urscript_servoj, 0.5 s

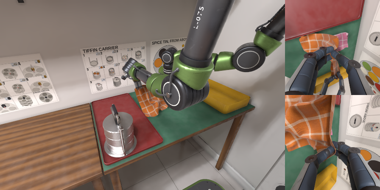R joints -32 19 73 -7 -88 27, 620 33 179, 72 0 -69, 69 11 72, 0, tips 0 -2 145, 12 4 147, -12 5 148. L joints 6 5 87 44 -42 141, 620 185 183, 29 -29 -91, 90 -24 37, 0, tips 0 4 146, 12 -5 147, -12 -4 148. Torso joints 797. Base. Camera -114 466 570, 80 -33 -50, -40 -92 -4
servoj([-0.5499, 0.3236, 1.2688, -0.1179, -1.5312, 0.4698]) # right
rq_move(255) # right
set_thumb([0.000, -0.002, 0.145]) # right
set_index([0.012, 0.004, 0.147]) # right
set_middle([-0.012, 0.005, 0.148]) # right
servoj([0.1129, 0.0802, 1.5195, 0.7727, -0.7353, 2.4556]) # left
rq_move(255) # left
set_thumb([0.000, 0.004, 0.146]) # left
set_index([0.012, -0.005, 0.147]) # left
set_middle([-0.012, -0.004, 0.148]) # left
set_torso([0.797])
set_base([0.000, 0.000, 0.0000])

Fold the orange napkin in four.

servoj([-0.5098, 0.4482, 0.9819, -0.1182, -1.3650, 0.4476]) # right
set_thumb([0.000, 0.020, 0.132]) # right
set_index([0.012, -0.012, 0.138]) # right
set_middle([-0.012, -0.015, 0.137]) # right
servoj([0.1002, 0.1978, 1.2731, 0.8778, -0.6362, 2.3193]) # left
rq_move(254) # left
set_thumb([0.000, -0.019, 0.132]) # left
set_index([0.012, 0.012, 0.138]) # left
set_middle([-0.012, 0.015, 0.137]) # left
